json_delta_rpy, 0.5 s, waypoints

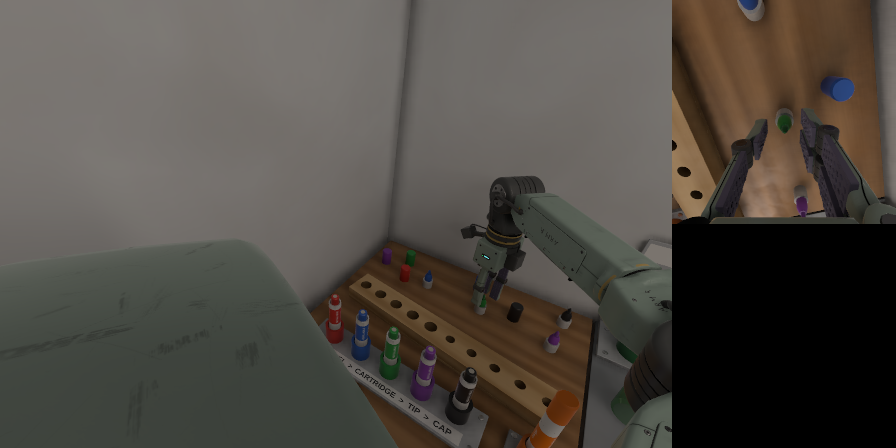R 740 400 855, 0 0 -100, 99 12 0, 38. Base. Camera 198 80 1364, 39 76 -52, 89 -46 0

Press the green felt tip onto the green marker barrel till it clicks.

{"arm": {"position": {"x": 0.1, "y": 0.0, "z": -32.6}, "grip": 0.25}, "base": {"forward": 0.0, "left": -0.1, "turn_left": 0.0}}
